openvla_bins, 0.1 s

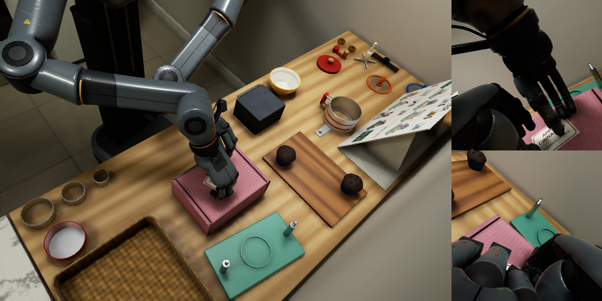R -24 71 825, -24 39 89, 69 71 -13, 28, tips 17 26 124, 26 70 125, 6 71 126, -14 68 121. L -24 13 840, 21 78 59, -82 -20 54, 18, tips 17 -30 124, 25 -64 125, 6 -64 124, -14 -64 121. Base. Camera 819, 13 -55 -82

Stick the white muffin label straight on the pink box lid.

128 128 128 129 122 118 75 128 128 128 128 128 128 128 128 128 128 128 128 131 131 131 128 128 126 38 128 127 128 128 130 128 128 130 128 128 128 128 128 128 128
